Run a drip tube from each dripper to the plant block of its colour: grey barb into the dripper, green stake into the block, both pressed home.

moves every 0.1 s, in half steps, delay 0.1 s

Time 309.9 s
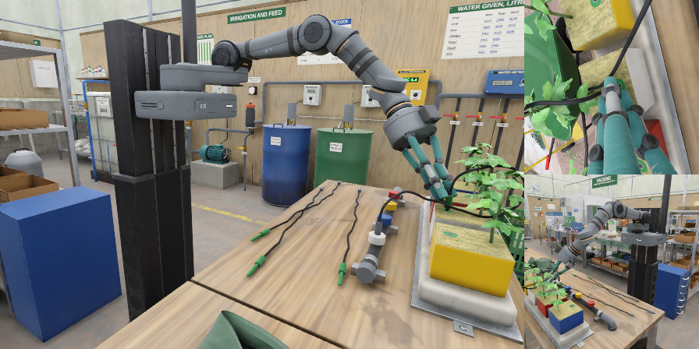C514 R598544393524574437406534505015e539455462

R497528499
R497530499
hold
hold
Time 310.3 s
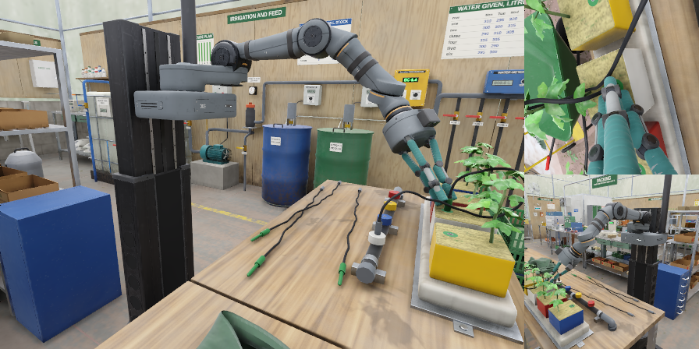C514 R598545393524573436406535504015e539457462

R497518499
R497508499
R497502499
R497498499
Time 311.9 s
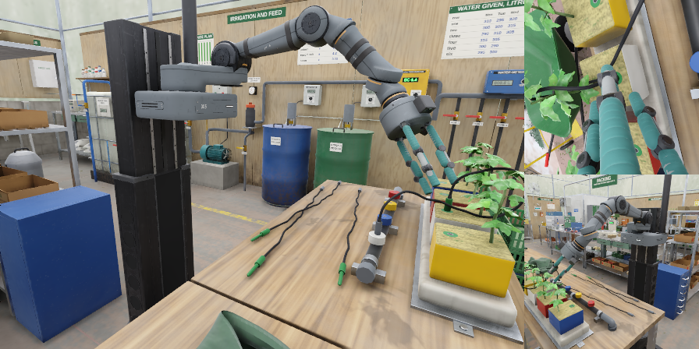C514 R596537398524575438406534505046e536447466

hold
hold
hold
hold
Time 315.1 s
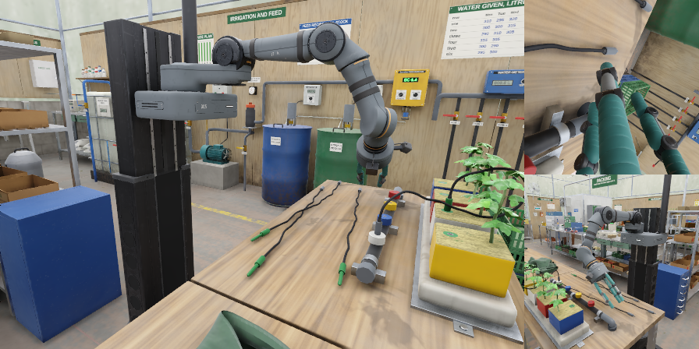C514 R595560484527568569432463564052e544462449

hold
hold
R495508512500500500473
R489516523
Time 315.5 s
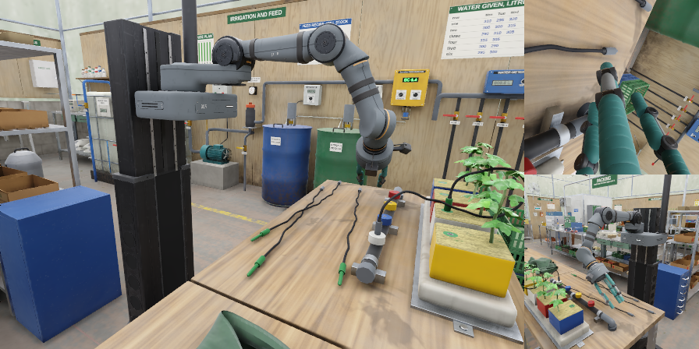C514 R595560485528567569432463564052e544463448

R482522536
R482526540
R487532540502502499500
R492536538
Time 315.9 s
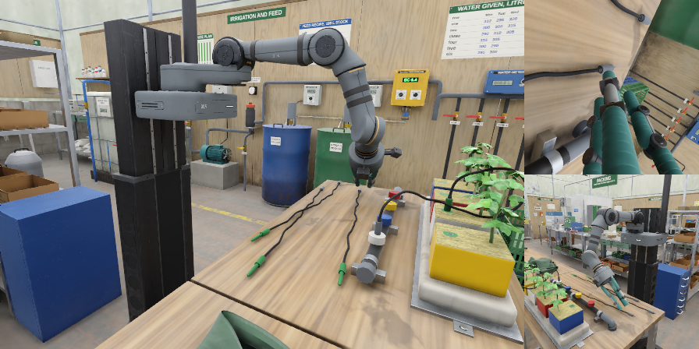C514 R592565492528567569432463564026e544464452

R497534529
R501526520
R504518512
R502512508500500500475
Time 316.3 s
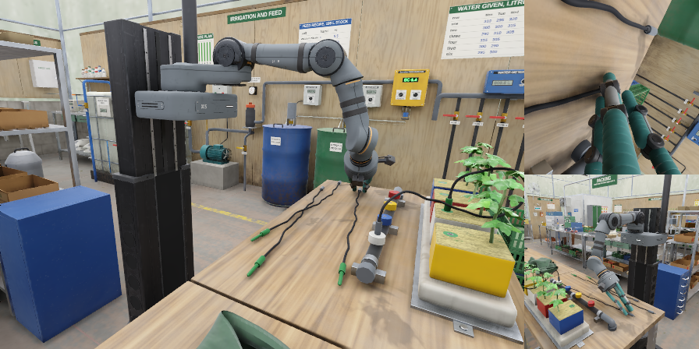C514 R591572498529566569433463564025e545470456

R502508504
R502510504
R503510505
R503508505
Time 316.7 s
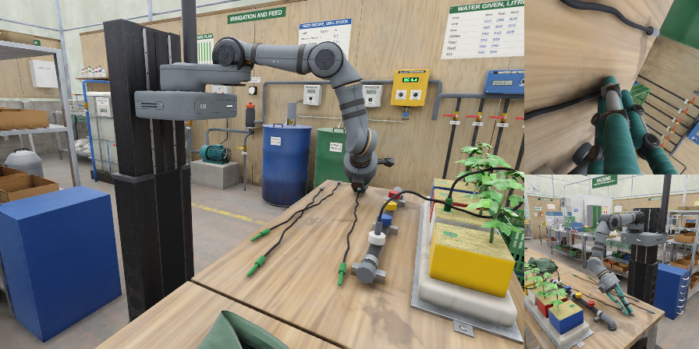C514 R591572498529566569433462564016e545471457

hold
hold
R502494499493492495500
R502478495485482488500
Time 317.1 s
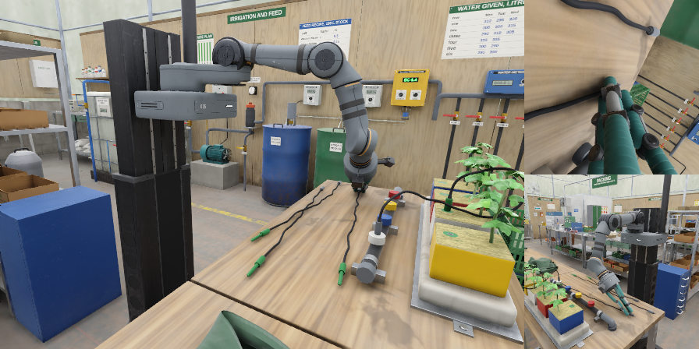C514 R591573498529566569432463564015e545471457

R500454482478476484500
R494438471478476482500
R489434461478474482500
R488440459478474484500
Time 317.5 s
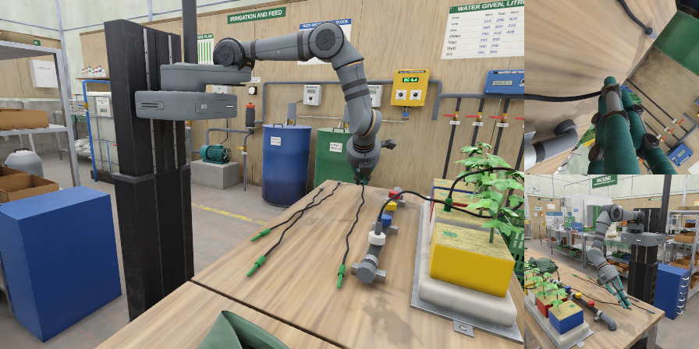C514 R591562494527573563419482556015e545459458

R487448453478474484500
R486456446480474483500
R483464441480474483500
R482472438478474484500
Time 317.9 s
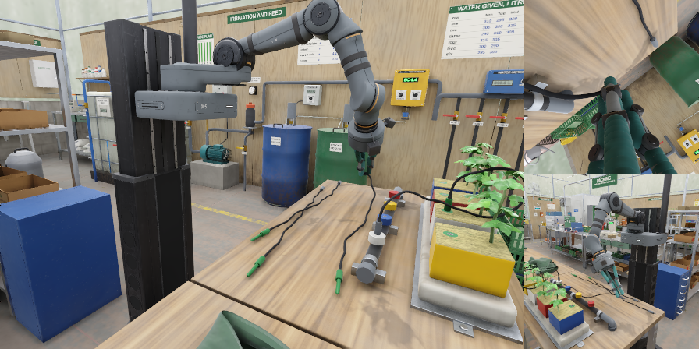C514 R588552483526579555409501540015e541445456

R481480436478476482500e473470487
R479486437480476483500
R480490438478474484500
R481494436478474482500
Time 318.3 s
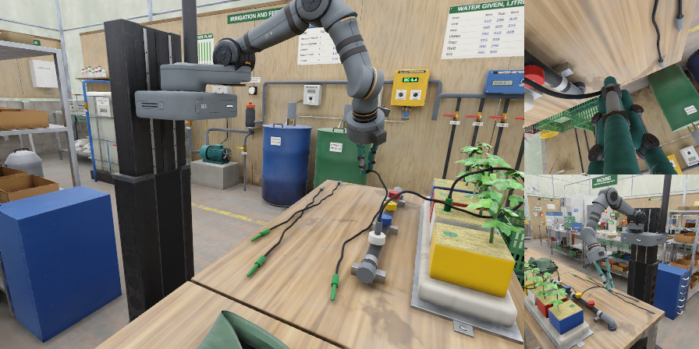C514 R584547469527584547404519521015e535438453

R479494437478476482500
R477494438478476482500
R477494438478476482500
R479496437478476484500
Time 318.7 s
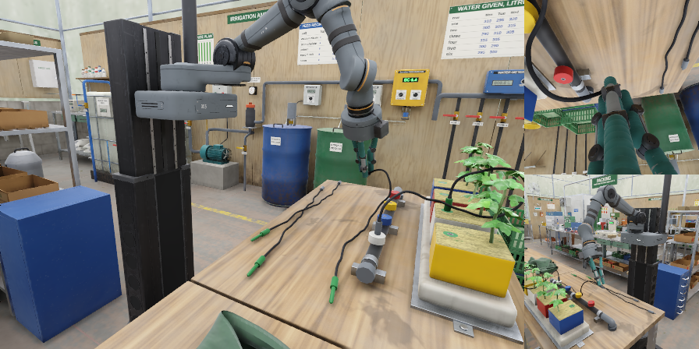C514 R579546456531587538406534499015e530434449

R479496437478474484500
R477494438478474482500
R475494438478476482500
R475494438478476482500
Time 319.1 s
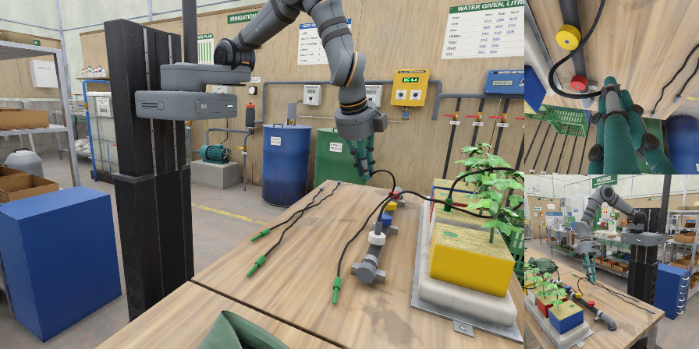C514 R574545442536588530414544475015e524432444

R477496438478476482500
R477496438478476482500
R476496436478474482500
R475496437478474484500
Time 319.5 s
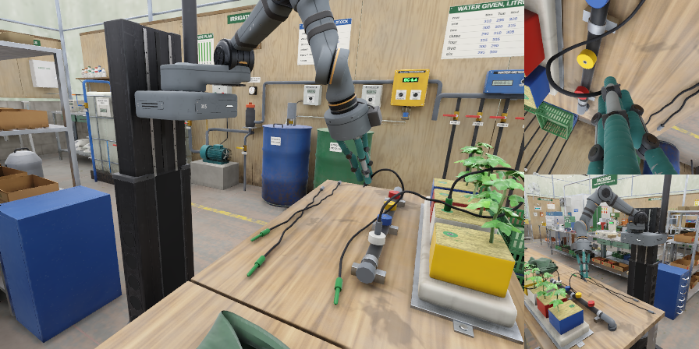C514 R569544429543587522426549453015e517431440

R477498438478476484500
R481498436478476482500
R487498435478476482500
R497498437478476482500
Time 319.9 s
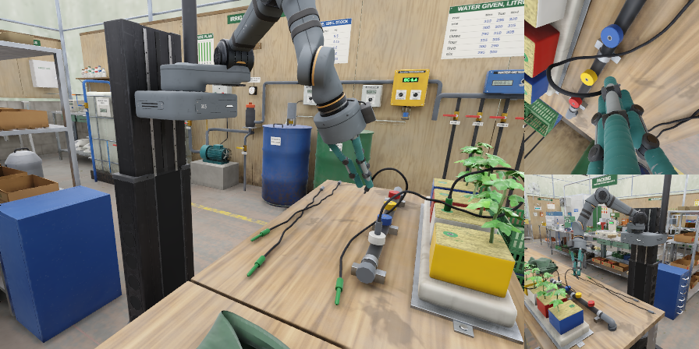C514 R565543415551585517443548433015e510433434

R520502452478476482500
R541508470477476480500
R540520491477474480500
R526528498478476482500
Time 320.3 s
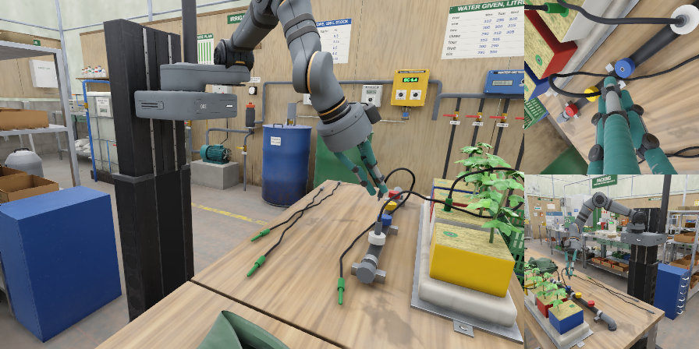C514 R570544406559580514464542417015e508439429

R513524500484482486500
R504516500488490490500
R501508502
R502504504497498499500
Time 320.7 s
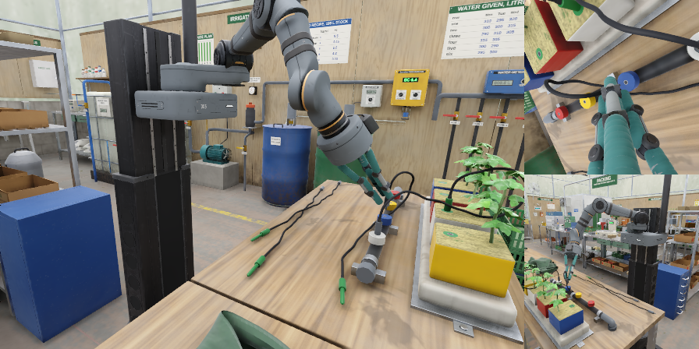C514 R572549406564576513477535409015e508447430

hold
hold
hold
hold
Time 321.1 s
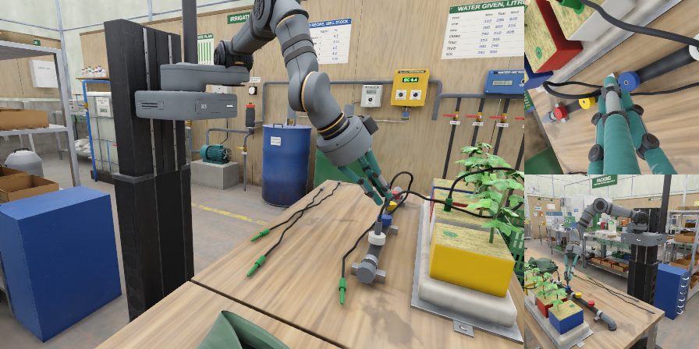C514 R572549406564576513478534409015e508448430

R497506499502500499500
R496512497
R497514495
R499512498
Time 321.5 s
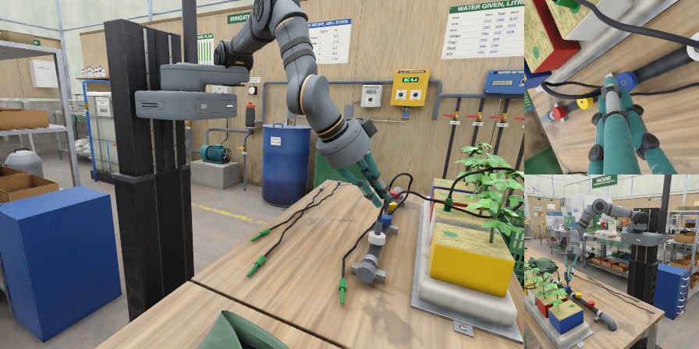C514 R572551406564575513478535409015e508449429

R500512500
R500514500
R500516500
R499518503
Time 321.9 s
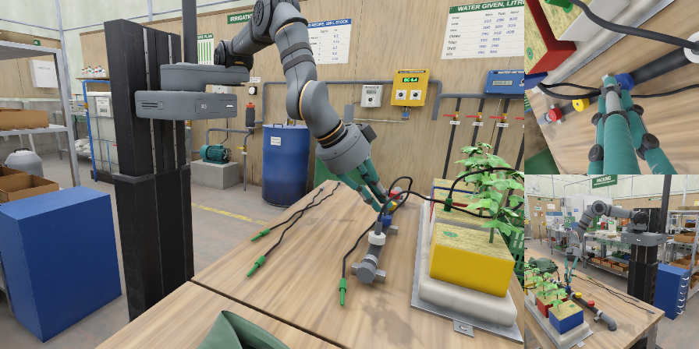C514 R572553406565575513478535409015e508451428

R498522505500500500500
R498524505
R498524505
R500524504
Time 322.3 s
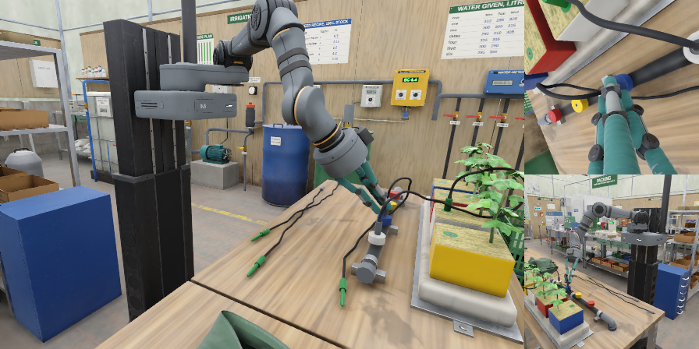C514 R572555406567573513479535409015e507454428

hold
hold
R500524504
R501526506
R501528506
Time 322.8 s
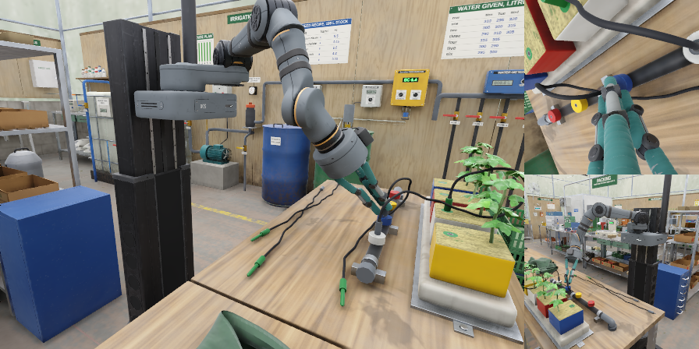C514 R572555406567573513479536409015e507454428

R499528507
R499528507
R498528505
R498530505
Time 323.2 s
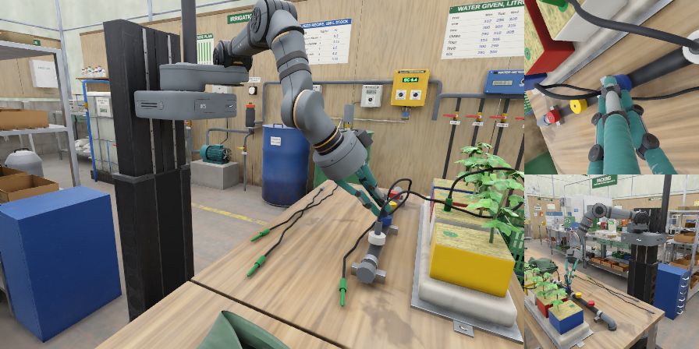C514 R572556406567573513479536409015e507455428

R498532505
hold
hold
hold
R497516504
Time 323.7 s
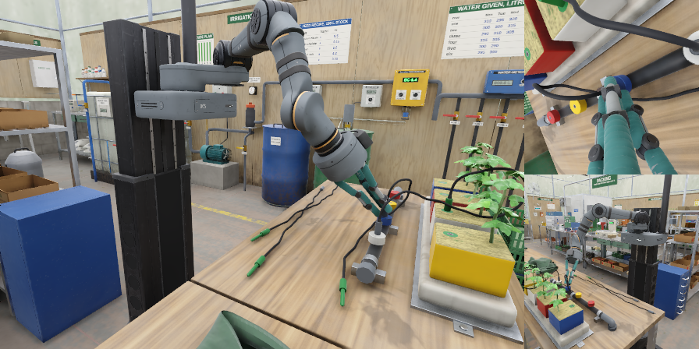C514 R572556406568572513479536409015e507456428

R498506501
R498500501
R497496499
hold
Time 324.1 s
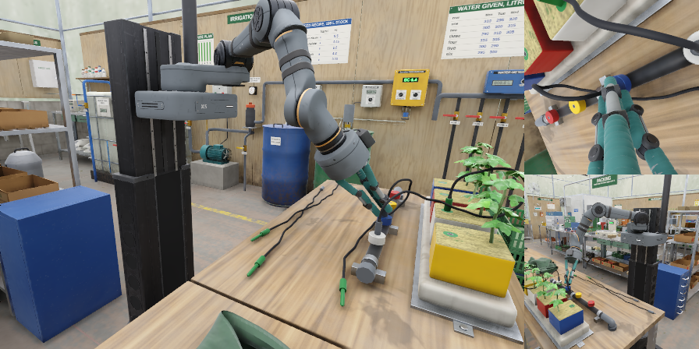C514 R572556406565575513478535409015e508454428

R497496499500500500511
hold
hold
hold
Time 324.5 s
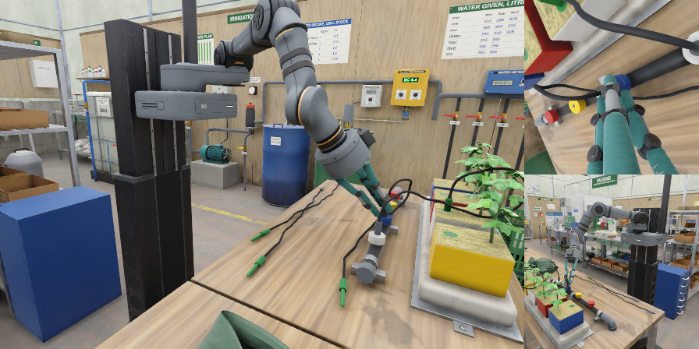C514 R572555405565575513478535409022e508453428

R500498500500500500514
R490486498
R479472497500500500517
R473462496
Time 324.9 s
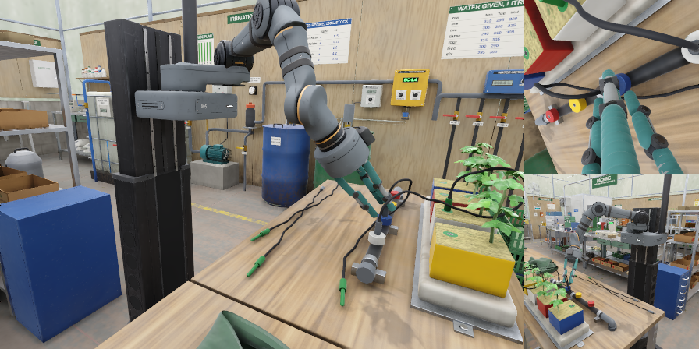C514 R571554405565575513478535409037e507452428

R472462494
R479474495
R487486497
R496494500
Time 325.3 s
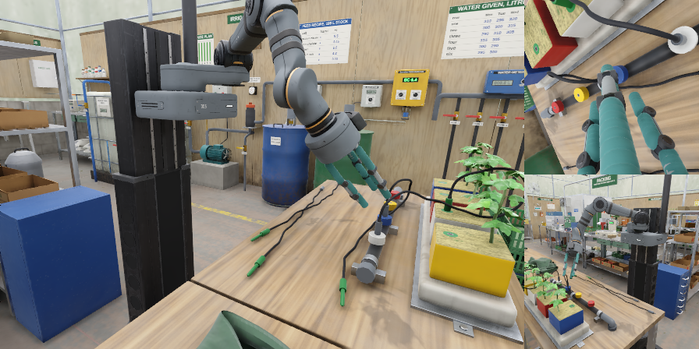C514 R566547404565575513478535409046e503445429

hold
R500500500
hold
R500500500501498502506
R496492500493494508500
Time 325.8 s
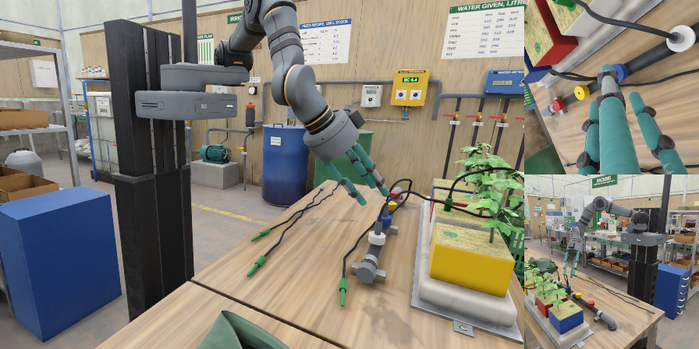C514 R565546404565575513478535409046e503445429

R488482499484488517500
R480468501480484522500
R471460497479482524500
R465460493479482524500
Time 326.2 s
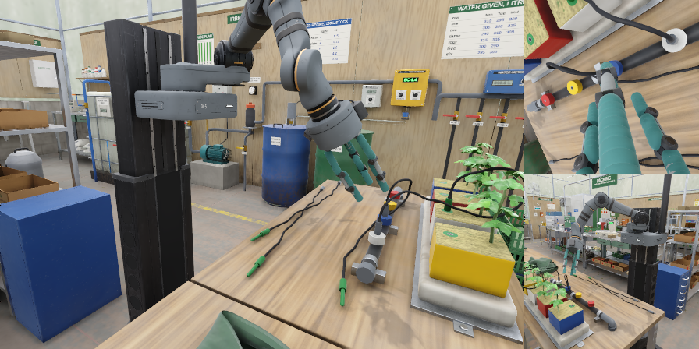C514 R562542404556582510482524405052e504437432

R461464486477482525500
R461472481478482527500
R463476476480482526500
R463484467479482524500
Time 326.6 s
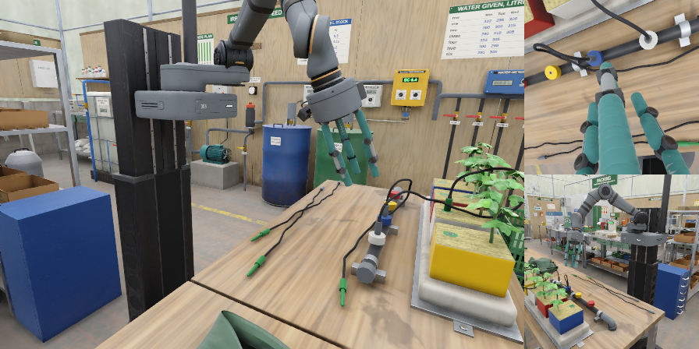C514 R555534402539592502492505400052e505426438

R464490464477482525500
R466496464478482527500
R469500462478482527500
R471508461477482525500
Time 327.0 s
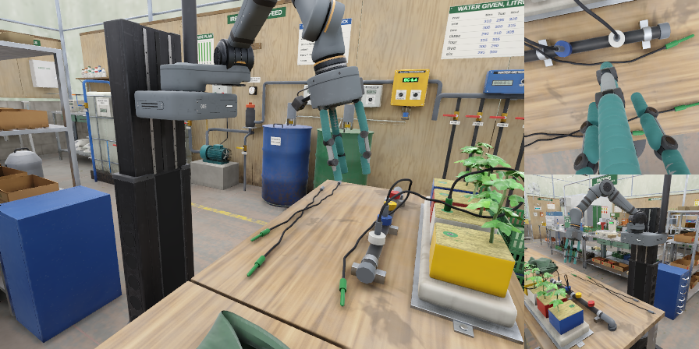C514 R547532395522597491507489401052e507422440

R473514464477482525500
R477520467477484525500
R479526468477484525500
R482532473477482525500
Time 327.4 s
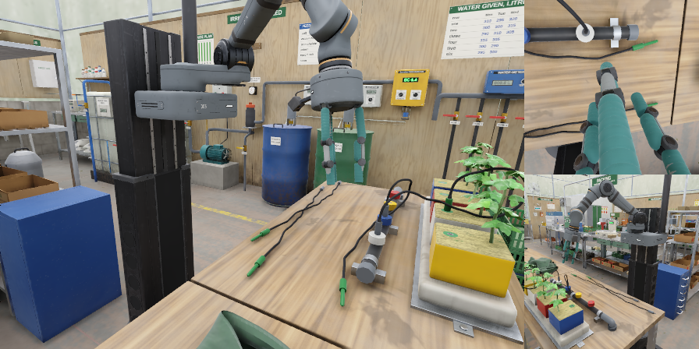C514 R541534387507597477523476406052e511424441

R483536475477482525500
R485538479477482525500
R486542482477482525500
R490544485475482526500
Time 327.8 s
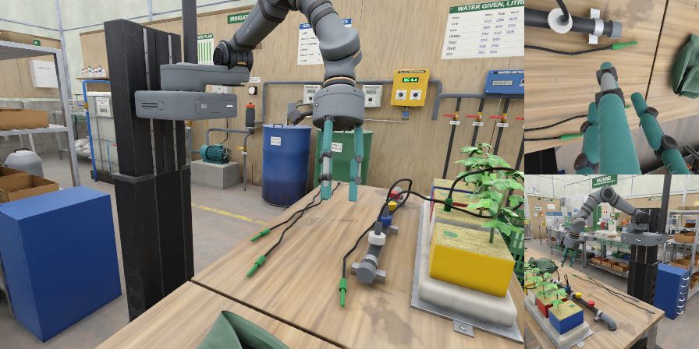C514 R538541381494592461540467415052e516433443

R489546488474484524500
R491546491474484524500
R492546493477482525500e512584537
R495540494477482525500
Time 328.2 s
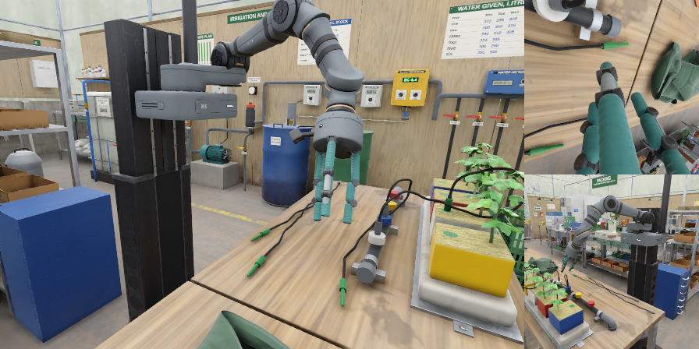C514 R536551378485582445557462427052e520448449

R495532496476484523500
R497522499480486519500
R496514500487492514500
R498506501
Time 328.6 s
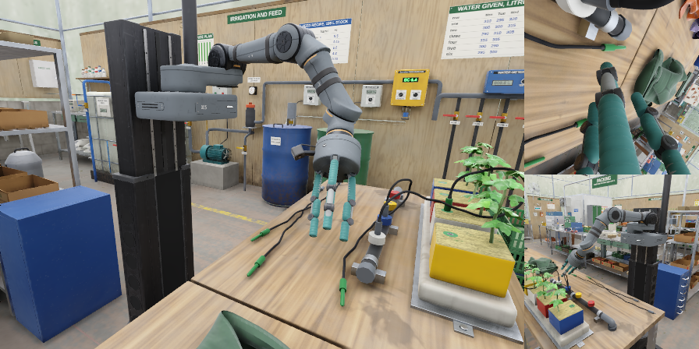C514 R535558377480569431571462441052e522462455

hold
hold
hold
R505510488500498500469
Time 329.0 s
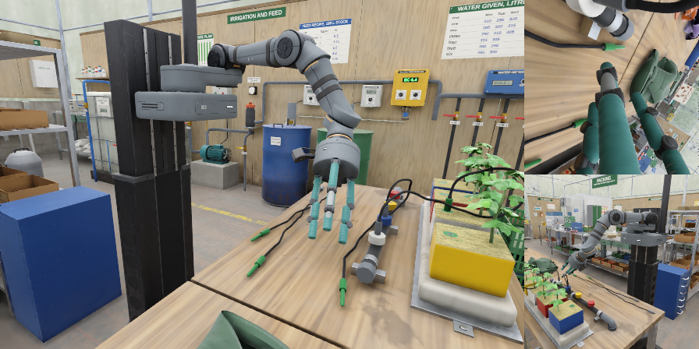C514 R535558377479567429573463443052e522465456

R512520476
R518530464
R521534458
R517538458
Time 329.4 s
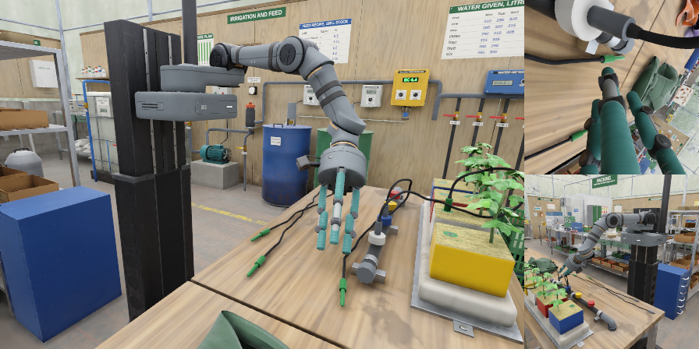C514 R538563371479567429574463443035e524469452

R511538461
R504536469
R500530478
R500520487500498500500
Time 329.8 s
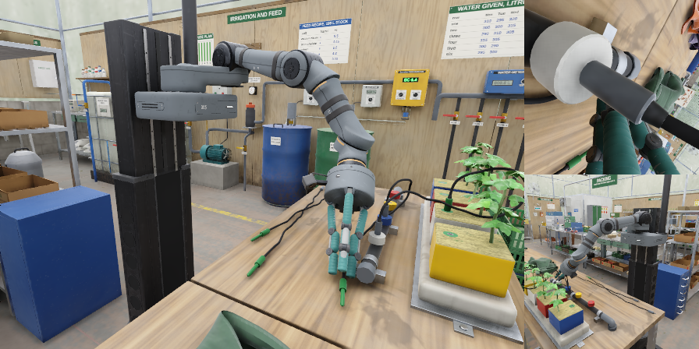C514 R540571363479567429574463443021e526478445

R497514495500500500479
R500508496500500500500
hold
R500508496
